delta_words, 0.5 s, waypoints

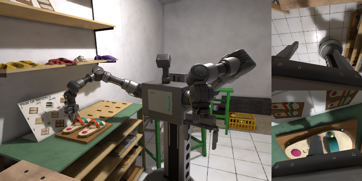R -525 502 1265, -2 100 0, 43 1 90, 0. L 250 377 649, 0 100 0, -72 0 69, 110. Base. Camera 568, -1 22 98, 100 5 0

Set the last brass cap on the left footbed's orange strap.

R right 15 up 50 away 20 tipaway 1 ccw 9 tipright 1 open 28 L left 4 near 1 tipaway 0 B500500500
